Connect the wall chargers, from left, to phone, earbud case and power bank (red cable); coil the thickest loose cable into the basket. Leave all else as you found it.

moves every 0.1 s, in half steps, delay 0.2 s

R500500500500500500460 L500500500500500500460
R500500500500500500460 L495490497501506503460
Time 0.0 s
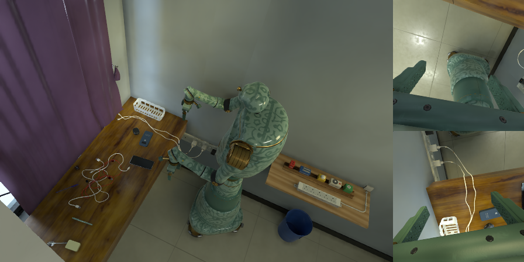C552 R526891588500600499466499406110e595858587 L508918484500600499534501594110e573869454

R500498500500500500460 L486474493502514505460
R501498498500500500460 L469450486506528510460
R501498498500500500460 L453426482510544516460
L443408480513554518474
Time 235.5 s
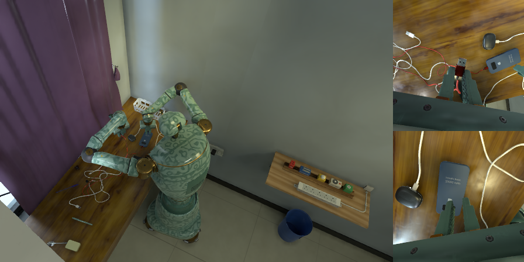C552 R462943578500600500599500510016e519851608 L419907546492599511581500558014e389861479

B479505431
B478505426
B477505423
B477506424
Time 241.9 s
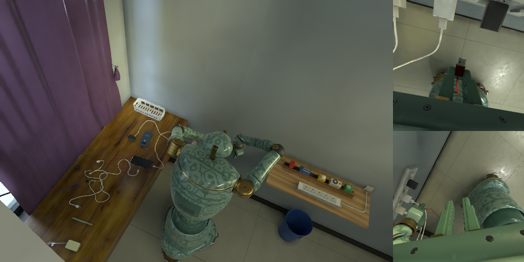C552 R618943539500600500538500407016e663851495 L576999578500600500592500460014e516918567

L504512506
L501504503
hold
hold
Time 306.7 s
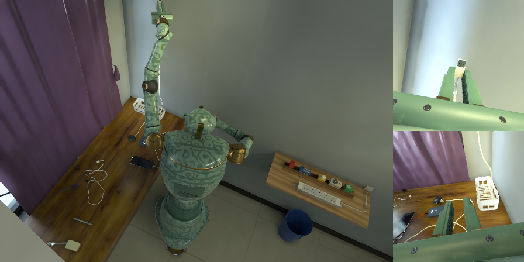C552 R521906596405517525526500597019e632892539 L471715637483472595598500518014e466792551

hold
hold
hold
hold
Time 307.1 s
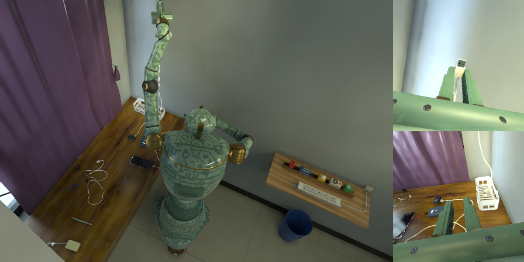C552 R521906596405517525526500597019e632892539 L471715637483472595598500518014e466792551

hold
hold
hold
hold
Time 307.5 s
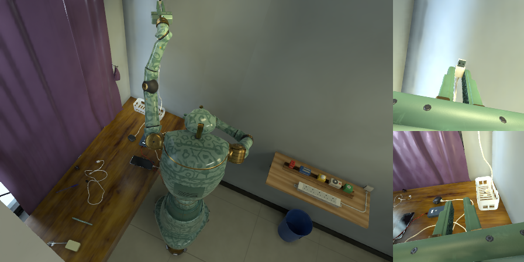C552 R521906596405517525526500597019e632892539 L471715637483472595598500518014e466792551

hold
hold
hold
hold
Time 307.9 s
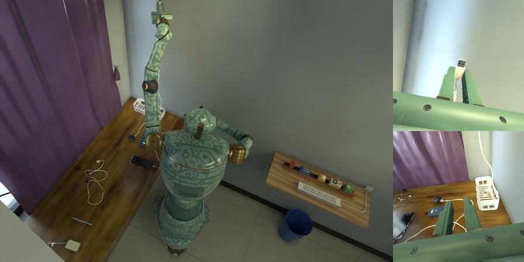C552 R521906596405517525526500597019e632892539 L471715637483472595598500518014e466792551

hold
hold
hold
hold
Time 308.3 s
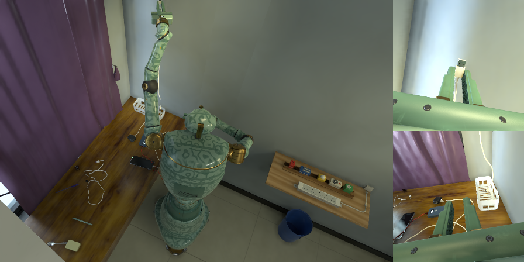C552 R521906596405517525526500597019e632892539 L471715637483472595598500518014e466792551

hold
hold
hold
hold
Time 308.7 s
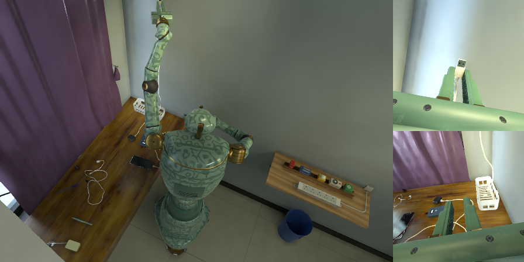C552 R521906596405517525526500597019e632892539 L471715637483472595598500518014e466792551

hold
hold
hold
hold
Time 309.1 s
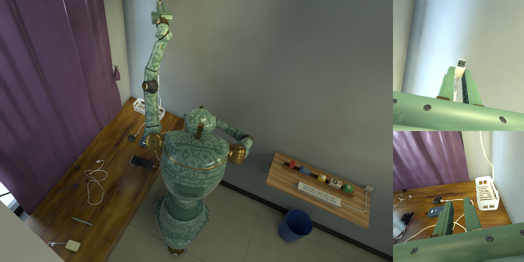C552 R521906596405517525526500597019e632892539 L471715637483472595598500518014e466792551

hold
hold
hold
hold
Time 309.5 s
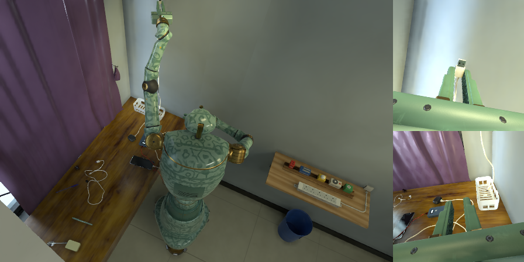C552 R521906596405517525526500597019e632892539 L471715637483472595598500518014e466792551

hold
hold
hold
hold
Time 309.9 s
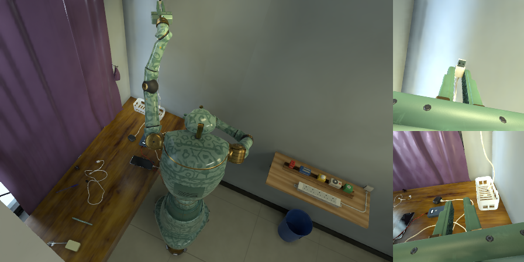C552 R521906596405517525526500597019e632892539 L471715637483472595598500518014e466792551

hold
hold
hold
hold
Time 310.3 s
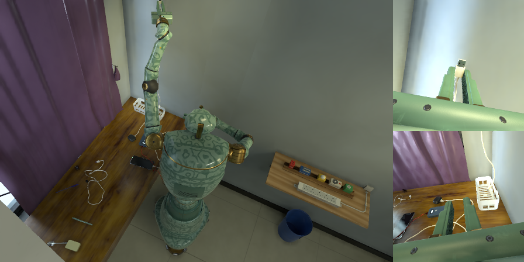C552 R521906596405517525526500597019e632892539 L471715637483472595598500518014e466792551

L499506497
L497516496
L496530495497500501500
L495544493496500500500e450532515
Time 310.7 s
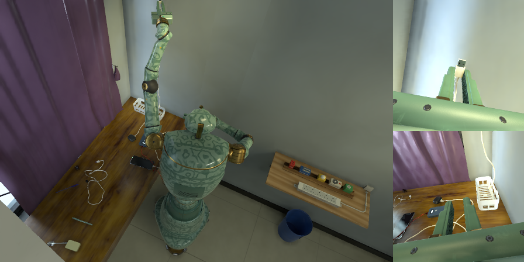C552 R521906596405517525526500597019e632892539 L471716637483472595598500518014e463794552

L496554491496500500500
L496562491494502499500
L495566493
L495568497494500499500
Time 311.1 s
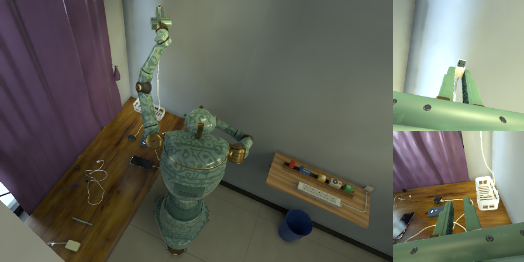C552 R521906596405517525526500597019e632892539 L470726636482475595598500518014e452802556

L495566504494500499500
L498564508494500499500e469534504
L495564513494500499500
L489562517494500499500
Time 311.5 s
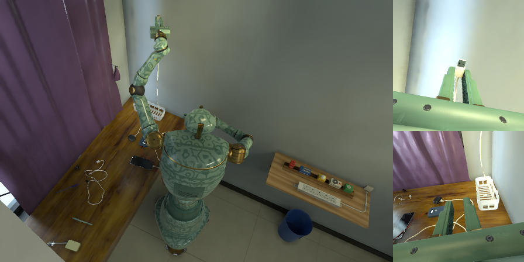C552 R521906596405517525526500597019e632892539 L469743636483479596598500518014e443812558

L482560522495500497500
L476556524495500497500
L470552523494500499500
L466550523494500499500
